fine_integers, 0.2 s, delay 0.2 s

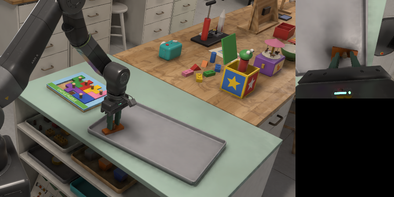R 563 111 38, 0 0 -100, -92 -39 0, 33. Base. Camera -29 -978 919, 48 71 -52, 86 -50 11
56271,11114,3758,-26128,17385,63,3324,0,0,0

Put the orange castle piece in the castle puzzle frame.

56273,11107,3790,-26068,17345,24,24,-20,0,0
